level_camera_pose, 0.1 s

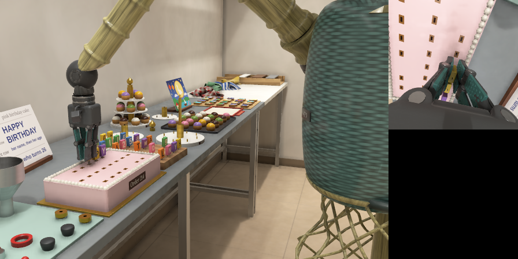R -319 343 1125, 0 100 0, -94 0 35, 11. Base. Camera 447, 0 23 97, 100 0 0
R420586531500600500406500535011 B500500500

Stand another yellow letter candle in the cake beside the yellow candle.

R420587531499600501406499535000
